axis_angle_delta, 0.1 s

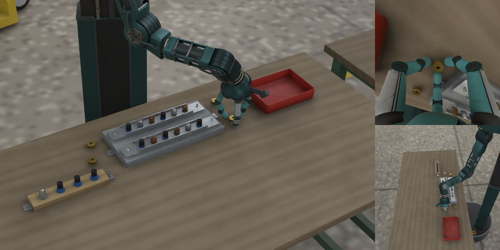R 247 378 17, 0 0 -100, 52 -86 0, 34, tips 0 -25 152, 22 13 152, -21 12 152. Base. Camera 1784 60 1229, -77 9 -63, 8 100 4

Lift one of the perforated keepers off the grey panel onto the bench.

position: -0.1 0.0 1.7; rotation: -0.02 0.00 -1.00 0.5; gripper: 5.3; thumb: 0.0 -1.2 0.0; index: 1.0 0.6 0.0; middle: -1.1 0.6 0.0
